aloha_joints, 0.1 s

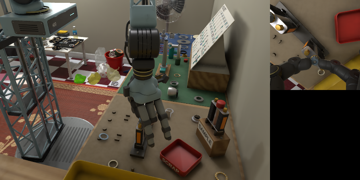R joints 3 59 -43 104 60 43 -26, 595 -370 887, 0 1 -100, 58 -81 0, 14, tips 0 -20 157, 30 111 167, 0 17 159, -30 107 170. Torso joints 621. Base. Camera 634 -916 1359, -10 84 -54, 99 12 0
[0.059, 1.038, -0.743, 1.821, 1.055, 0.742, -0.462, 0.09, 0.000, -0.020, 0.157, 0.030, 0.111, 0.167, 0.000, 0.017, 0.159, -0.030, 0.107, 0.170, 0.621, 0.000, 0.000, 0.000]

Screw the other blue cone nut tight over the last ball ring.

[0.075, 1.024, -0.717, 1.824, 1.031, 0.714, -0.597, 0.09, 0.000, -0.021, 0.157, 0.030, 0.112, 0.167, 0.000, 0.017, 0.160, -0.030, 0.108, 0.170, 0.620, 0.000, 0.000, 0.000]
